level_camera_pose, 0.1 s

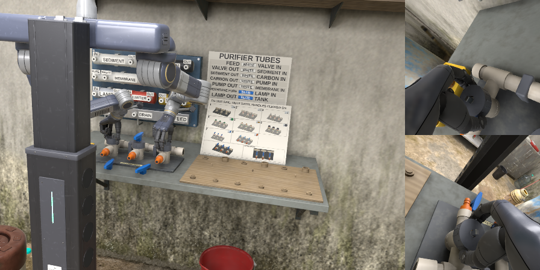R -136 494 1612, 0 100 0, -43 0 -90, 54, tips 15 13 124, 24 82 125, 6 82 125, -10 40 66, -21 39 59. L -380 495 1662, 0 100 0, 70 0 -72, 54, tips 15 -11 125, 24 -80 126, 7 -80 125, -10 -40 66, -22 -39 59. Base. Camera 582, 2 26 97, 100 -7 0
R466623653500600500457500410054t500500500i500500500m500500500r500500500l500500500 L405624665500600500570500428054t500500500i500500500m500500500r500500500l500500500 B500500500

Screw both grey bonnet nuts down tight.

R466623653500600500457500410036t501519497i499490499m500490498r500500497l501500497 L405624665500600500570500428036t501480497i499509499m499510498r500500497l501499498
